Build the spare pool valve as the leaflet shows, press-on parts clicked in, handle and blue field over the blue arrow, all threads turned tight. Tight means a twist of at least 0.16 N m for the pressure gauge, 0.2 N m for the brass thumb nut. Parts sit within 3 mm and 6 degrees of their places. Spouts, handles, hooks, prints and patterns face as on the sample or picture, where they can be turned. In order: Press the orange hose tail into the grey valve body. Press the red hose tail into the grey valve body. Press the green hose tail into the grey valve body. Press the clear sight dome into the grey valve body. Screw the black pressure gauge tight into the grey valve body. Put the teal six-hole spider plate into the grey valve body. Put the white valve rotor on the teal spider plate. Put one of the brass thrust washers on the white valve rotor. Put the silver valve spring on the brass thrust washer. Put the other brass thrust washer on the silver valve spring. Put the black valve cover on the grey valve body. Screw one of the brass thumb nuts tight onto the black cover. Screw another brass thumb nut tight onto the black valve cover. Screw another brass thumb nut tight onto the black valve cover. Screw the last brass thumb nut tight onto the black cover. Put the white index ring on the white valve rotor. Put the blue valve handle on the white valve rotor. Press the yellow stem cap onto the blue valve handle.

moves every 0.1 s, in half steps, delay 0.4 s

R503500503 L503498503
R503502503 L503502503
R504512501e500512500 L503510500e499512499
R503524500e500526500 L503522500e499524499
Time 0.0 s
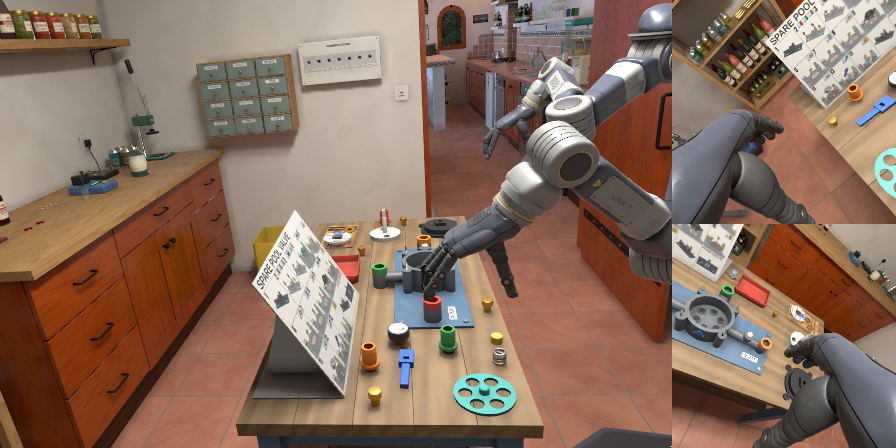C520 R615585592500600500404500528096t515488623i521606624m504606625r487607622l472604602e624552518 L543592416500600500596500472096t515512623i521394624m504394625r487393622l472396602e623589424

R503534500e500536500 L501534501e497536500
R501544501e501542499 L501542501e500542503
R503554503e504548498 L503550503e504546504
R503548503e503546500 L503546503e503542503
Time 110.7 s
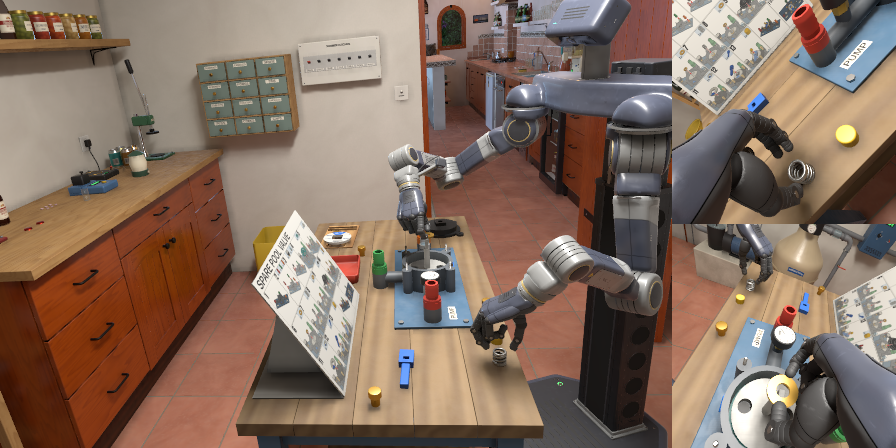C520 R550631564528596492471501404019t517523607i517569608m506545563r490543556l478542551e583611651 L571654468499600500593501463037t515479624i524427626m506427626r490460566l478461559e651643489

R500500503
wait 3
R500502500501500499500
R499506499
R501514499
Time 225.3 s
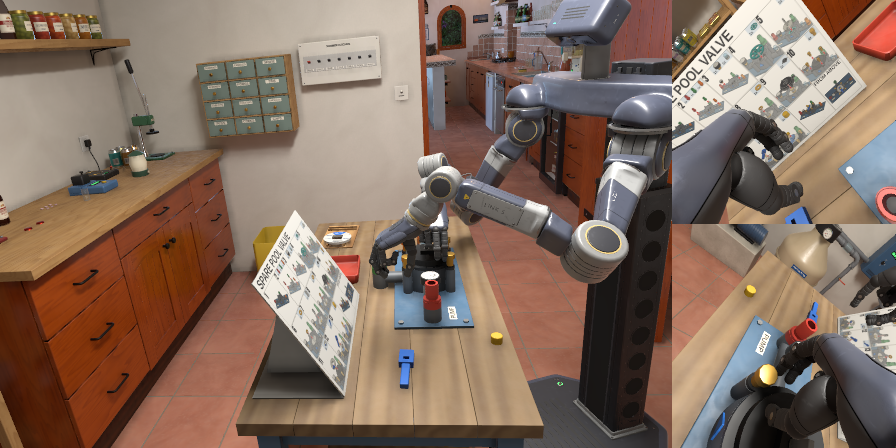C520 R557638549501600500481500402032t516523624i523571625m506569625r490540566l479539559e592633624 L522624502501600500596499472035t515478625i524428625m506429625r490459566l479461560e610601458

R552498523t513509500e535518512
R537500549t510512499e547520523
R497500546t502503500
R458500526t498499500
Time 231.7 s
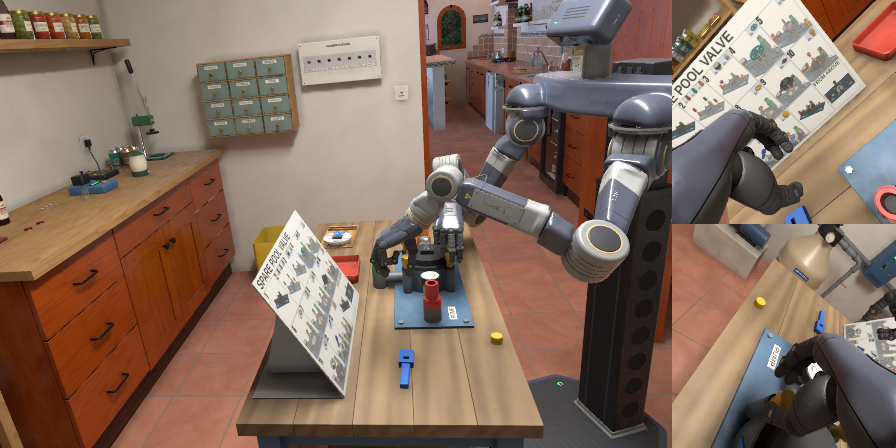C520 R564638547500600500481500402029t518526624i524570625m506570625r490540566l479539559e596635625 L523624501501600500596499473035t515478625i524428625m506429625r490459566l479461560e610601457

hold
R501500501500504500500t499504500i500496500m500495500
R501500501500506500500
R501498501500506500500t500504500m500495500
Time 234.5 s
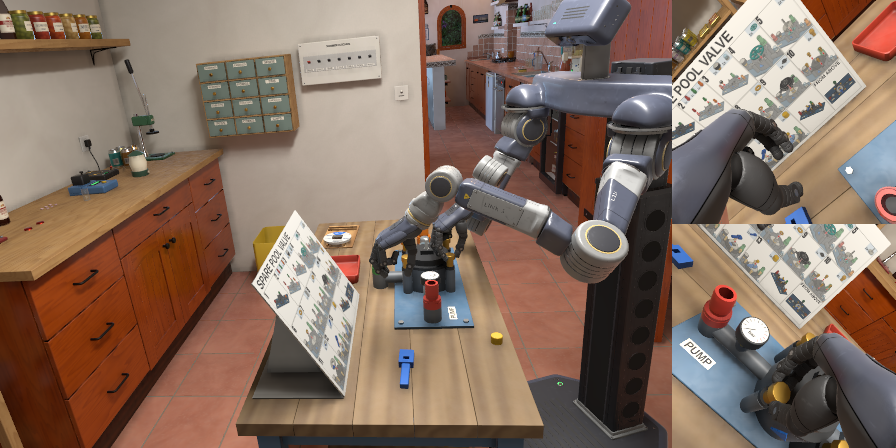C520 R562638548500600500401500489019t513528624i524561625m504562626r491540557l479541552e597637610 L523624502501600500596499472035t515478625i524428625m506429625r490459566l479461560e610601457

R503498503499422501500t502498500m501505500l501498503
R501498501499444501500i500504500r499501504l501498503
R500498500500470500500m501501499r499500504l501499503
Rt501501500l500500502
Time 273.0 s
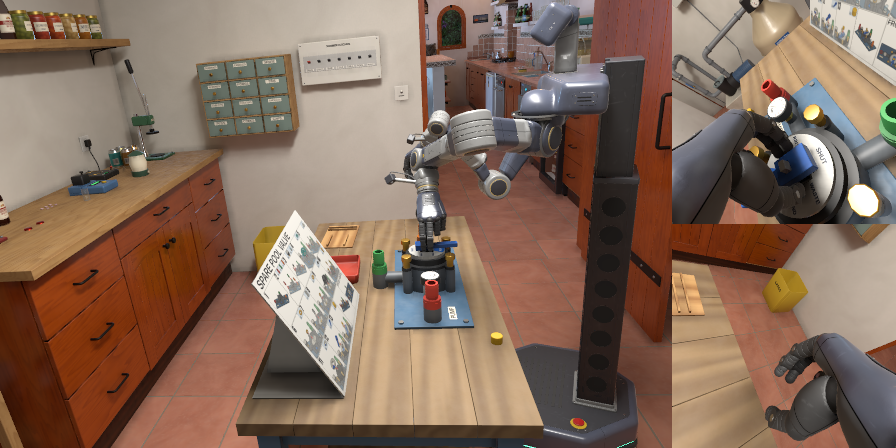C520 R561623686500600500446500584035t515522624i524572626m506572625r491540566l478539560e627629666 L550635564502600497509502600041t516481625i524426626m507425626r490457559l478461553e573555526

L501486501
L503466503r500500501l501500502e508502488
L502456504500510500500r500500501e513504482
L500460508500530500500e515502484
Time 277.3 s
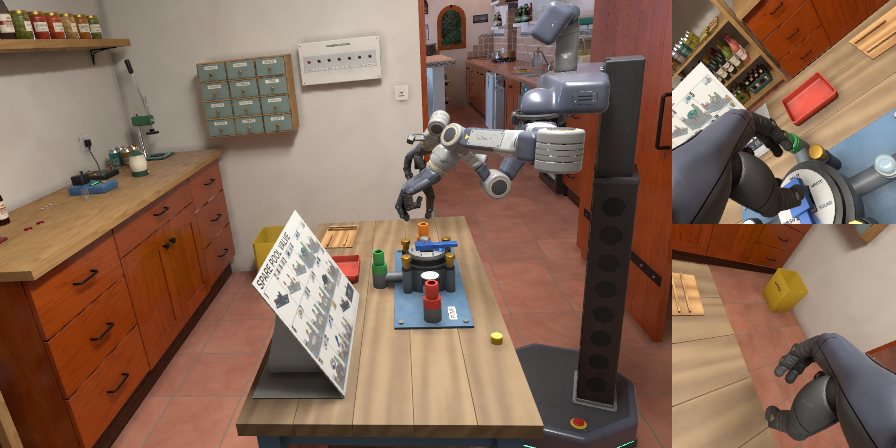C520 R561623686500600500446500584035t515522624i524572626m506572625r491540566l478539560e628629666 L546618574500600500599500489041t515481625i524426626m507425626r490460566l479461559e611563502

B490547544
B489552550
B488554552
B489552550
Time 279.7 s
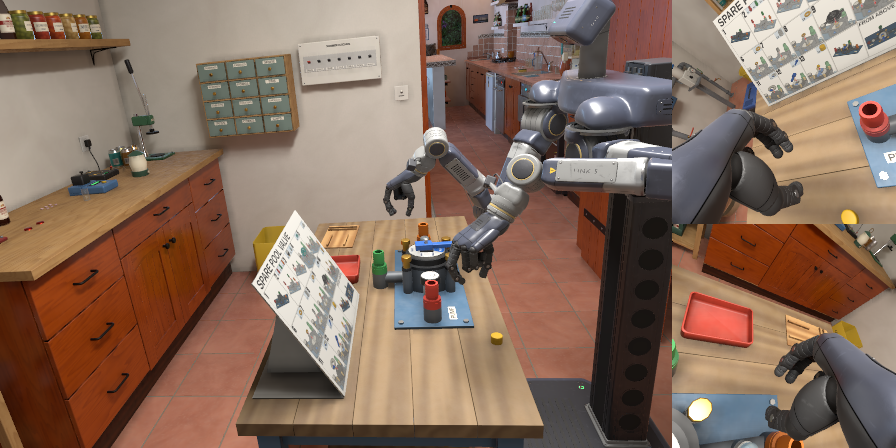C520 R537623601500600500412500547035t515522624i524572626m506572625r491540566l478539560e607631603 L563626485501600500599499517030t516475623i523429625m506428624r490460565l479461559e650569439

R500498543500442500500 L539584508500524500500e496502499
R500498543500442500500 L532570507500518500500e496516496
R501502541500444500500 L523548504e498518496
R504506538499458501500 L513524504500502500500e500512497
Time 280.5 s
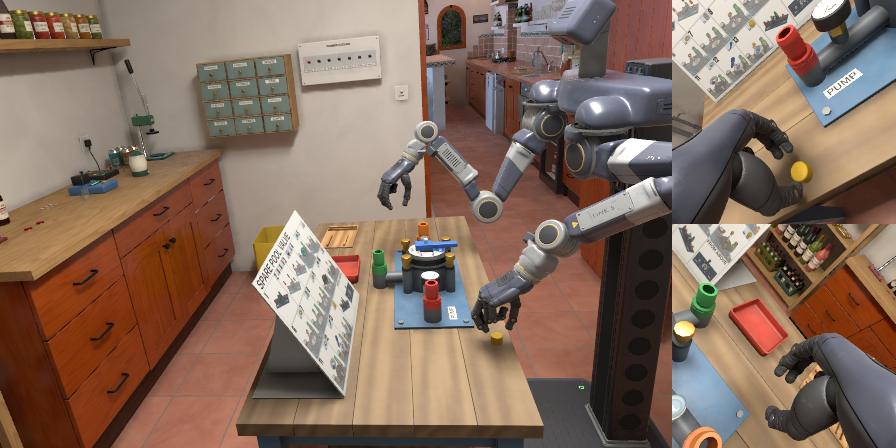C520 R536623619500600500406500467035t515522624i524572626m506572625r491540566l478539560e605631617 L576657488500600500599500489035t515478624i523428626m506428625r490460566l478461560e653565440

hold
hold
L501498501
L500498500
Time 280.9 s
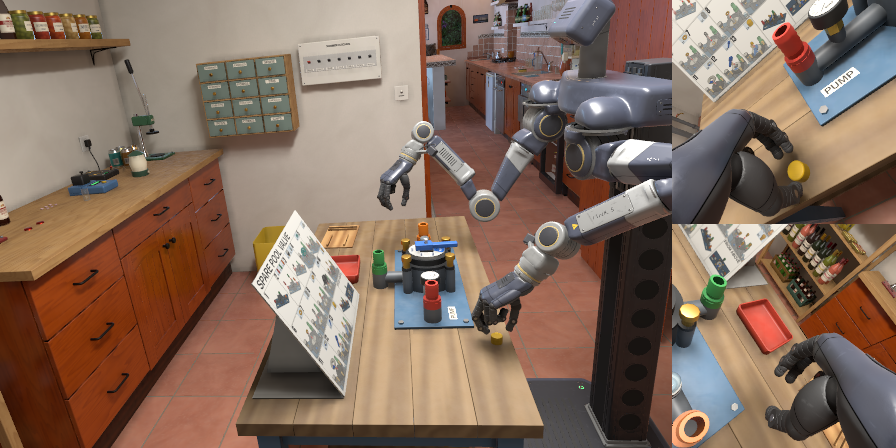C520 R536624621500600500407500463035t515522624i524572626m506572625r491540566l478539560e605631618 L576657488500600500599500489035t515478624i523428626m506428625r490460566l478461560e653565440

hold
hold
L501510501
L503520500
L503524500e496524499
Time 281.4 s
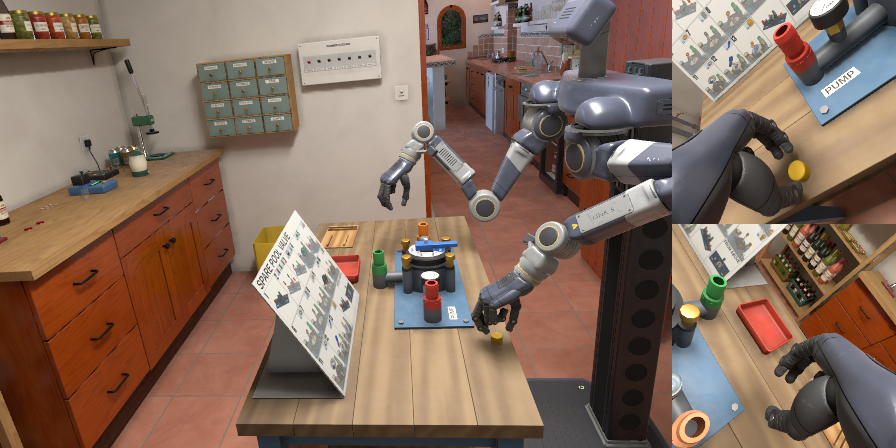C520 R536624621500600500407500463035t515522624i524572626m506572625r491540566l478539560e605631618 L576657488500600500599500489035t515478624i523428626m506428625r490460566l478461560e652565440

L501522501e496520496
hold
L503502503
hold
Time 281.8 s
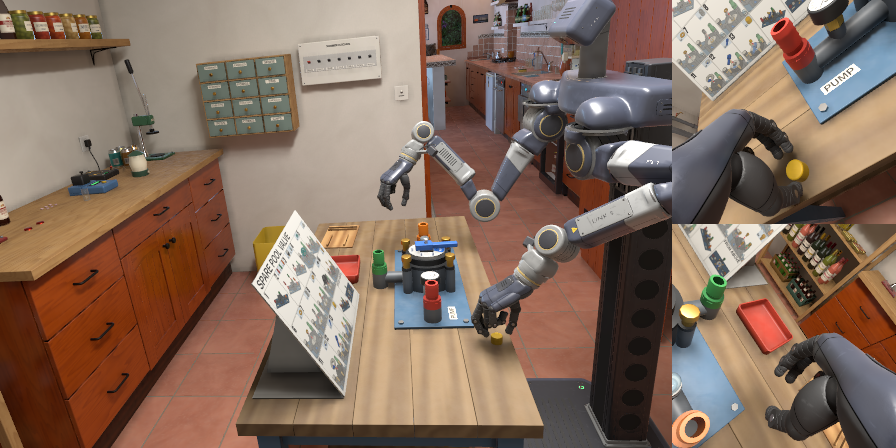C520 R536624621500600500407500463035t515522624i524572626m506572625r491540566l478539560e605631618 L576660487500600500599500489035t515478624i523428626m506428625r490460566l478461560e653568440

hold
L501498501t500496500i500505500m500504500
Lt500495500i500506500m500505500
Lt500495500i500506500m500505500
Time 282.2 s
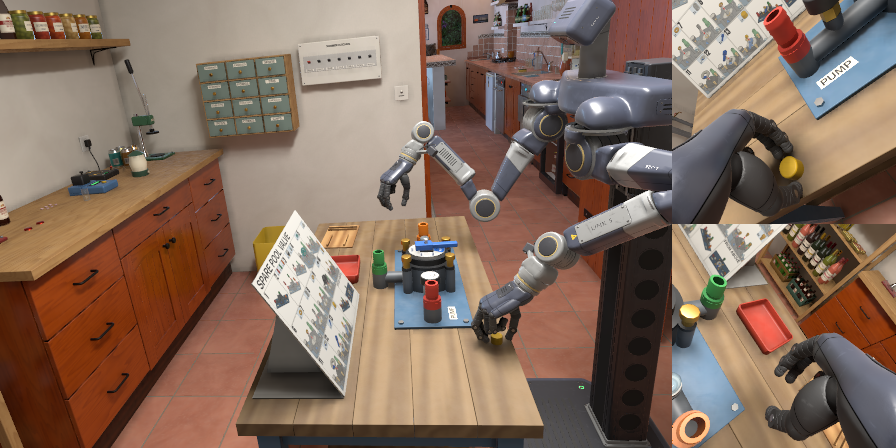C520 R536624621500600500407500463035t515522624i524572626m506572625r491540566l478539560e605631618 L576662487500600500599500489035t515478624i523428626m506428625r490460566l478461560e653570440

Lt500496500i500506500m500505500
Lt500496500i500506500m500505500
Lt500496500i500506500m500505500
Lt500501500i500501499m500506500
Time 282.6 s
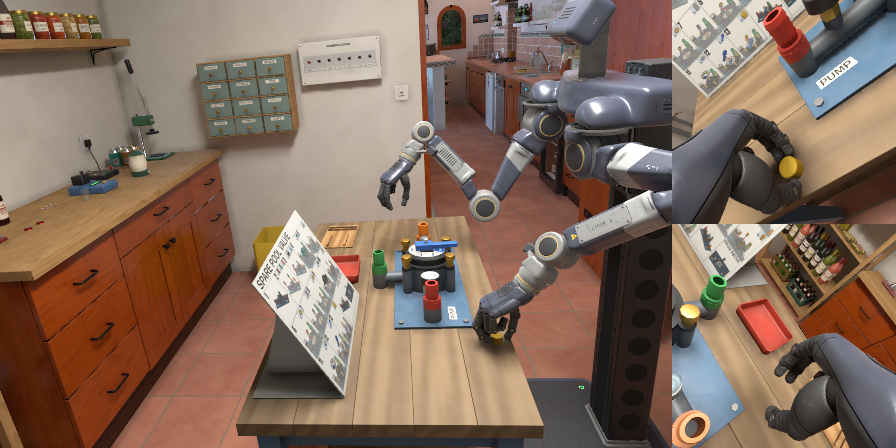C520 R536624621500600500407500463035t515522624i524572626m506572625r491540566l478539560e605631618 L576662488500600500599500489025t515474624i523434626m506433625r490460566l478461560e652570440

Lt501496499i500504499m500502499
Lt501489497i499506498m500503498r500500498l501500498
Lt502483496i499508498m500504497r500500497
Lt501487497i499506498l501500497
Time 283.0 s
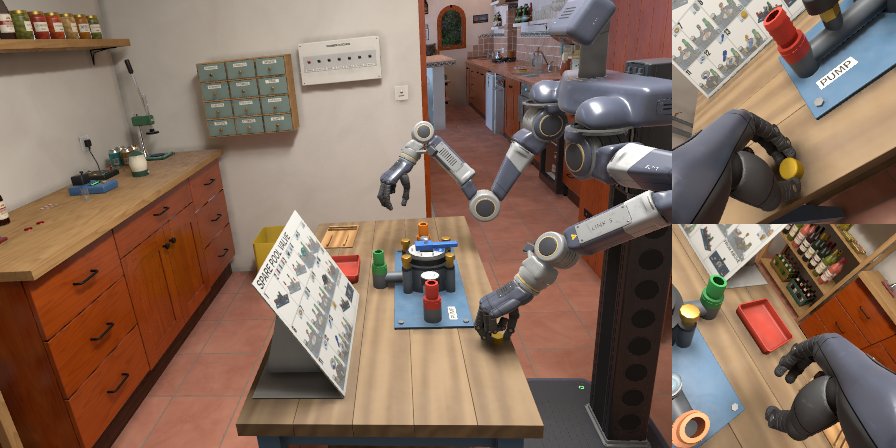C520 R536624621500600500407500463035t515522624i524572626m506572625r491540566l478539560e605631618 L576662488500600500599500489021t514473625i524438626m506438626r490460566l478461560e652570440

Li499507498r500500497
Lr500500497l501500498
Lt502488497r500500497l501500498
Lt502487497r500500497l500500498
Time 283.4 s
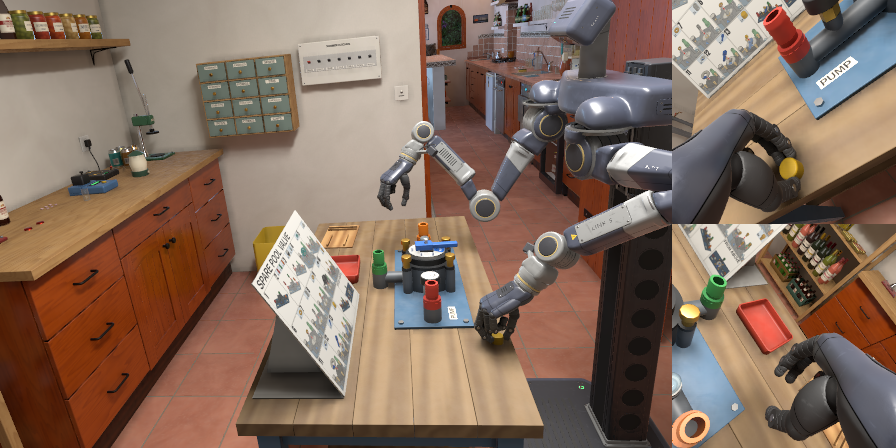C520 R536624621500600500407500463035t515522624i524572626m506572625r491540566l478539560e605631618 L576662487500600500599500489019t515472624i524438626m507438625r490460563l479461558e652570440

L501494501l500500498
L501476501t502486496i498508497m499505498r500499497l500500498
L500452506501502501500l500499498
L492434530501508501500l500499498
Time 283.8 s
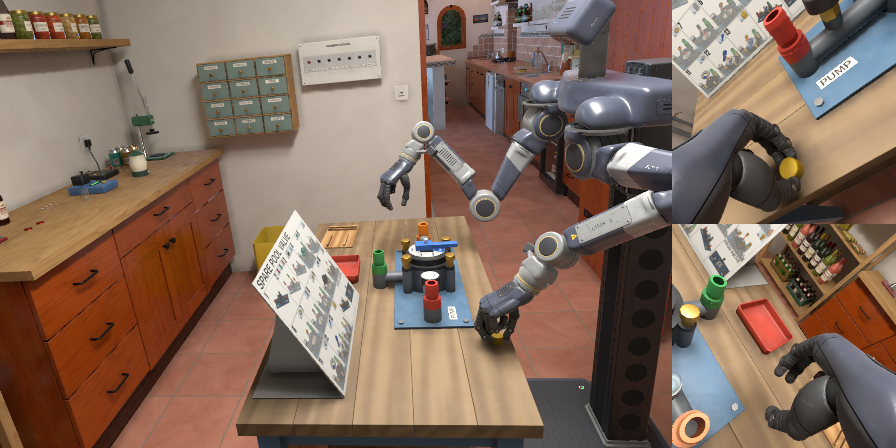C520 R536624621500600500407500463035t515522624i524572626m506572625r491540566l478539560e605631618 L576662487500600500599500489019t515472624i524438626m507438625r490460560l479461555e652570440

L482426559500514500500t502486496r499499499
L474434584499520499500i499509498m500506498r499499499l500499499
L470444599500526500500e387464506
L466450607500530500500t502485496r500499499l500499499e375464514
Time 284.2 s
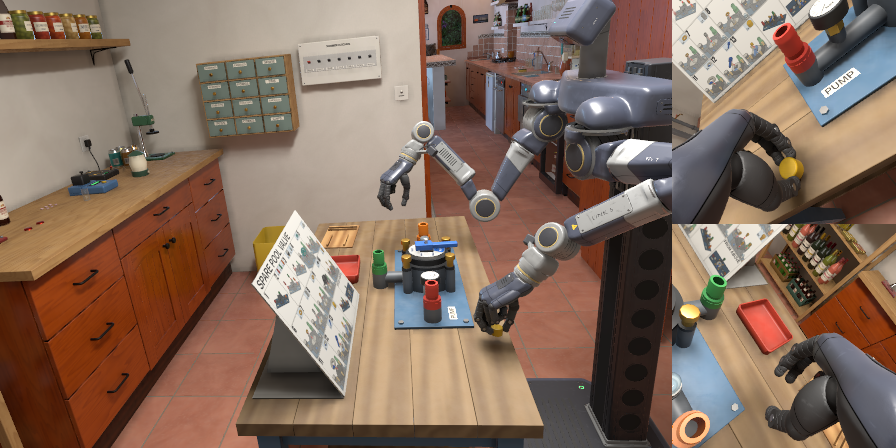C520 R536624621500600500407500463035t515522624i524572626m506572625r491540566l478539560e605631618 L574651492499600500599501485018t515471624i524438625m506438625r491459557l479460552e650561440

L466450607500528500500i498510497r500498499e382486521
L466450607500528503500e395514524
L468452608501528501500t502484496e398528527
L468452608500530500500e397534534
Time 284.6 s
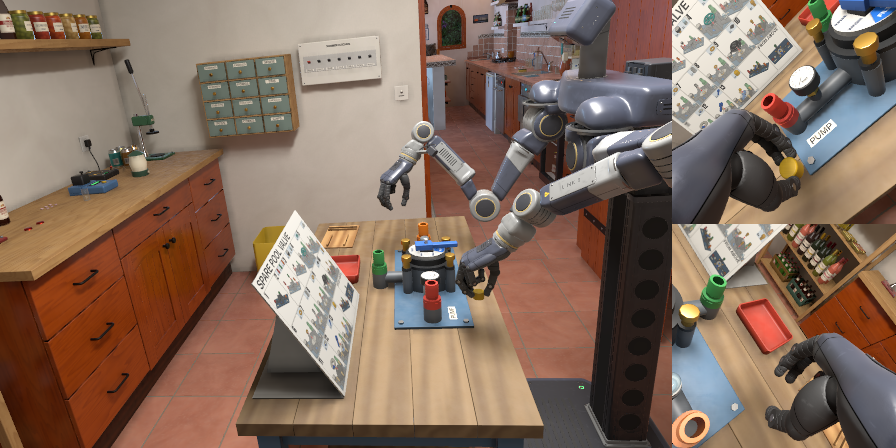C520 R536624621500600500407500463035t515522624i524572626m506572625r491540566l478539560e605631618 L568640510500600500595500468018t515471624i525438626m506438625r490458557l478459551e626551441

L466450607500530500500e401530545
L466452607501528501500e406510558
L469454607501528501500e411516563
L470468602500524500500e416526570
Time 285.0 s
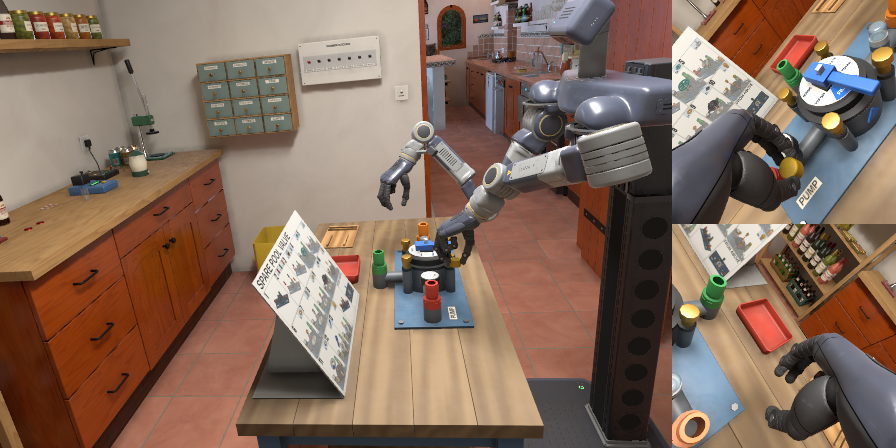C520 R536624621500600500407500463035t515522624i524572626m506572625r491540566l478539560e605631618 L560629534500600500586500448018t515471624i524438626m506438625r490457556l478458551e603555447

L473490591500520500500e429518571
L483518555501512501500
L497536519501504501500
L503526500
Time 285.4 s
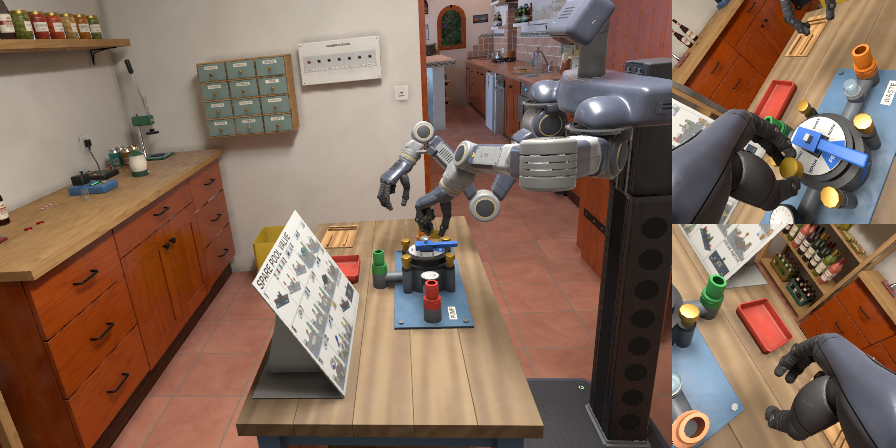C520 R536624621500600500407500463035t515522624i524572626m506572625r491540566l478539560e605631618 L552620557500600500573500432018t515471624i524438626m506438625r490457556l478458551e583559461

hold
L503500497
hold
hold
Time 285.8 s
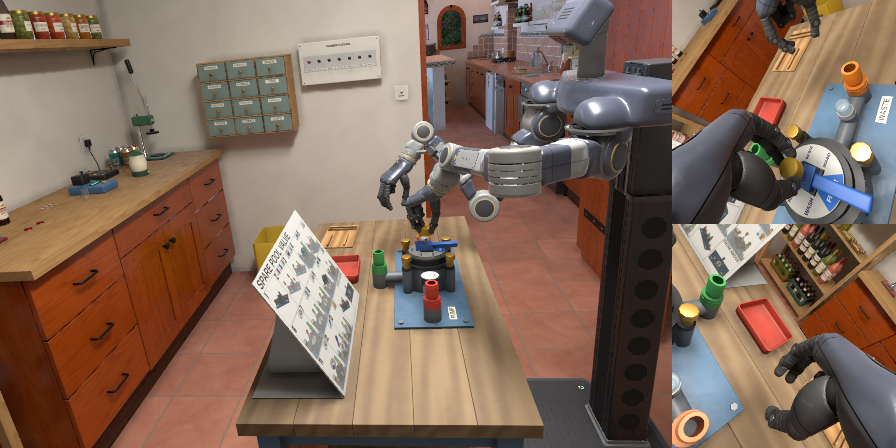C520 R536624621500600500407500463035t515522624i524572626m506572625r491540566l478539560e605631618 L550625564500600500569500428018t515471624i524438626m506438625r490457556l478458551e577563468

hold
L499502501501500496500t503476492i497515495m500510496
L497504500501500493500t504468486i496519492m500514493
L499504501500500494500t504467486
L501506501t504466485i496520492m499515493
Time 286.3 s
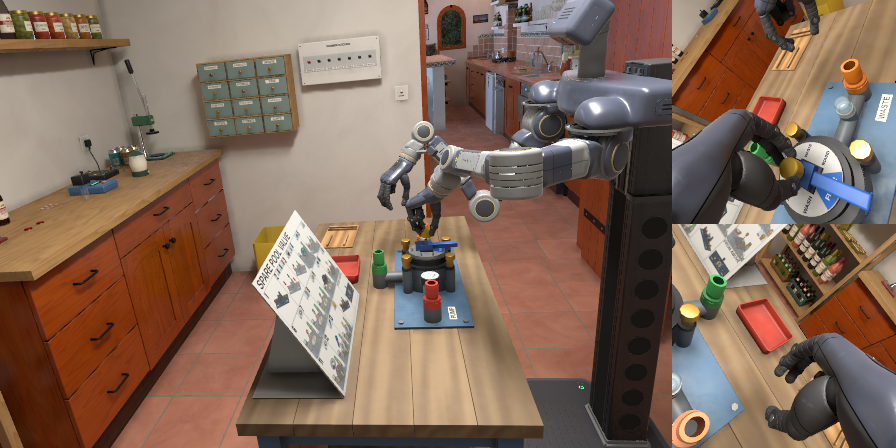C520 R536624621500600500407500463035t515522624i524572626m506572625r491540566l478539560e605631618 L550626564500600500569500428018t515471624i524438626m506438625r490457556l478458551e578563467

L503512500
L503516500
L503518500
L501520499
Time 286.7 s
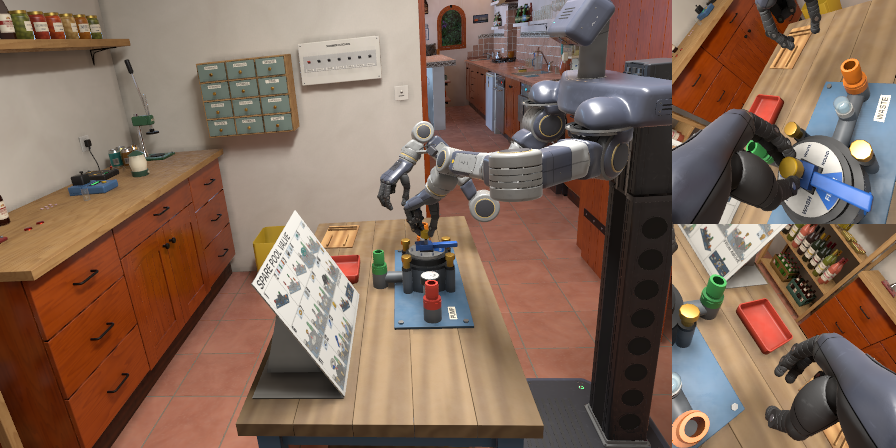C520 R536624621500600500407500463035t515522624i524572626m506572625r491540566l478539560e605631618 L549627564504600500569498428017t515471624i524439626m507438625r490457556l478458551e577564468

L500522500
L501526499e497508503
L501532499e496510504
L501536499
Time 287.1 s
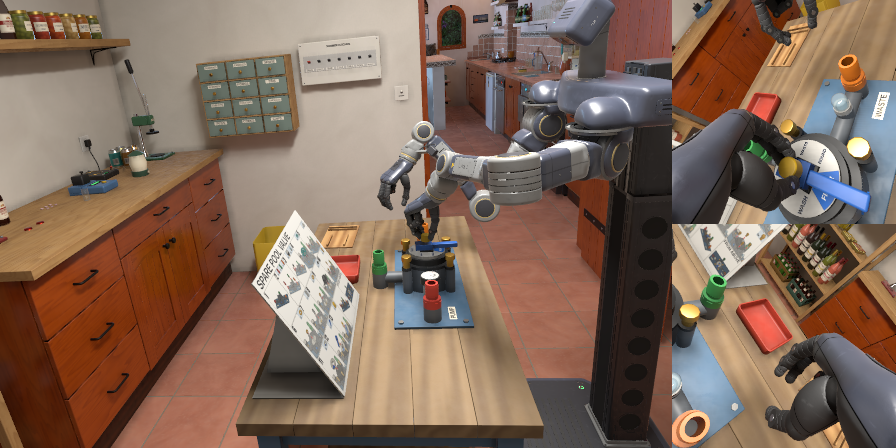C520 R536624621500600500407500463035t515522624i524572626m506572625r491540566l478539560e605631618 L550630564504600500569498428017t514470624i523438626m507438625r490457556l478458551e577567468

L503536497
L504534496
L504522496
L504510496
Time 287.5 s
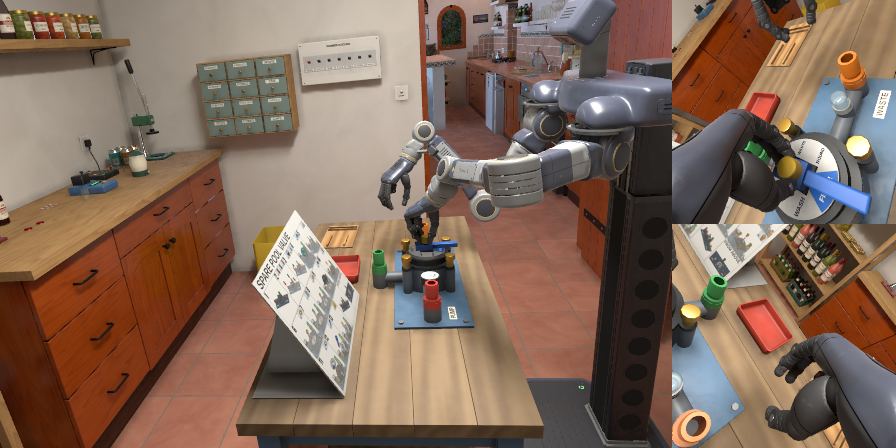C520 R537624621500600500407500463035t515522624i524572626m506572625r491540566l478539560e605631618 L549632565502600502569499428014t510471624i522441625m506442623r490457556l478458551e577567468

L504504496
L505498497
hold
Lt509468487m499513494
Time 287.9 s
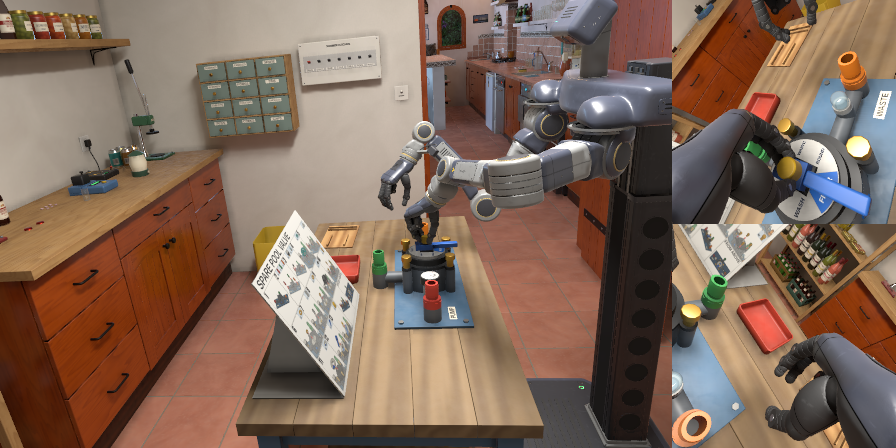C520 R536624621500600500407500463035t515522624i524572626m506572625r491540566l478539560e605631618 L549632565503600501569499428014t509470623i523441625m506442624r490457556l478458551e577567468

Lt508472489i498517493m499511495
Lt509469487i498519492m499513494
Lt506479493i498513495m499508496
Lt502493499i498504499m500503499
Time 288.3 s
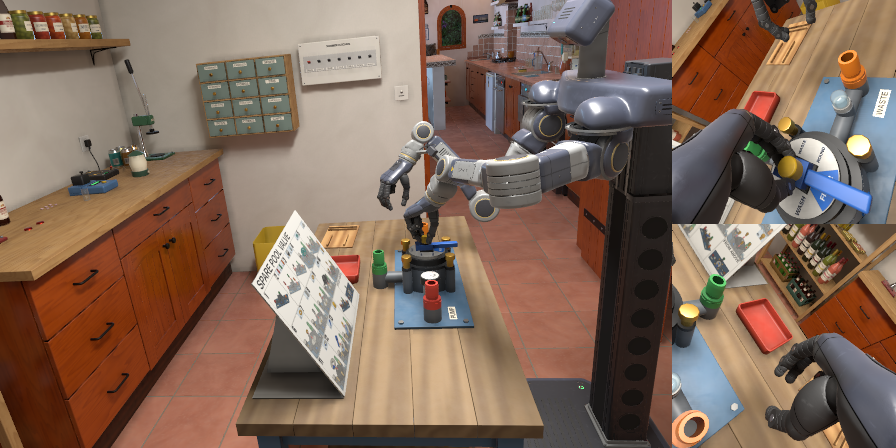C520 R536624621500600500407500463035t515522624i524572626m506572625r491540566l478539560e605631618 L549631564503600500569498428013t509469623i523440625m506442624r490457556l478458551e577567468

Lt501502500i498499500m500499500
Lt501503500i499498500m501497500
Lt501503500i499497500m501496500
Lt501503500i499496500m500496500
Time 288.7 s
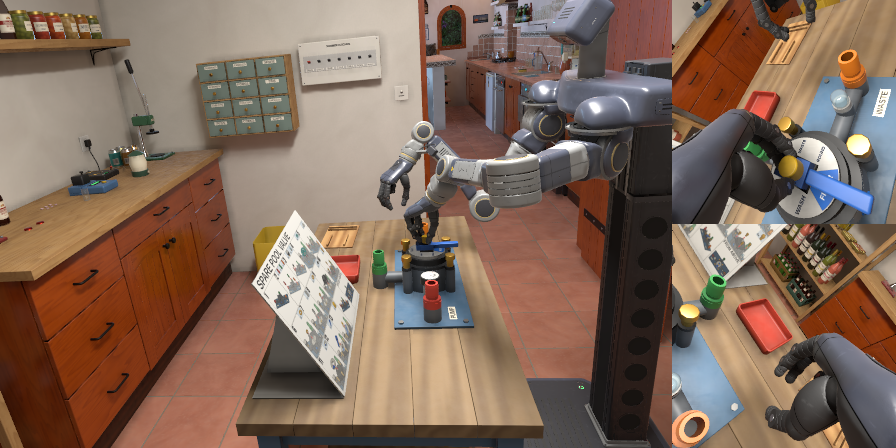C520 R536624621500600500407500463035t515522624i524572626m506572625r491540566l478539560e605631618 L549631564504600500569498428012t508468623i524440625m506442624r490457556l478458551e577567468

Lt504508501i500489500m500490501r500502504l500502504
Lt505507501i501488500m500491501r500501503l500501503
Lt505504501i502489500m500493501r500502507l501502506
Li501498500r500500504
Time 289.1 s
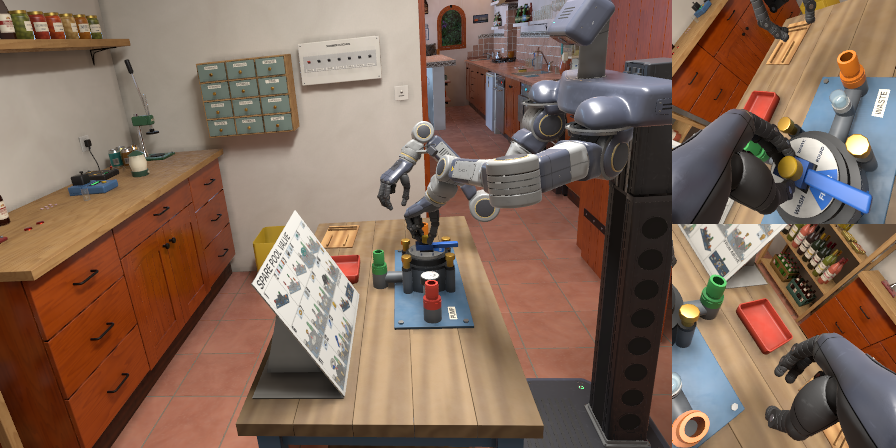C520 R536624621500600500407500463035t515522624i524572626m506572625r491540566l478539560e605631618 L550631564504600500569498428019t508472623i523437625m507439624r490457556l478458551e577567468

L500496500i500502500m500497501r500500504l500500503
L503488500500500503500i500503500m500497501r500500502l500500502
L503478500500500506500i500502500r500500502l500500502
L503474500500500506500m500501500
